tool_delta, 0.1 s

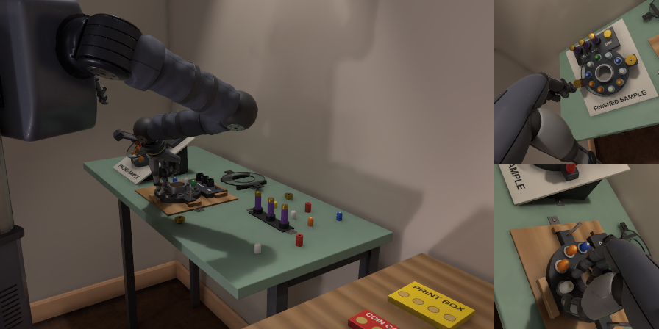R -257 474 1351, 0 100 0, 28 0 96, 15, tips 15 26 124, 16 68 126, 6 43 72, -10 41 65, -21 39 58. L -518 253 1527, 0 100 0, -66 1 -75, 96, tips 15 12 123, 21 -106 124, 4 -106 125, -13 -107 122, -28 -104 102. Base. Camera 526, 0 29 96, 100 -1 0

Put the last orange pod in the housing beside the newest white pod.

R477494472500500499499t500499500i500500500m500500502r500500501l500500500 L500500500 B500500500
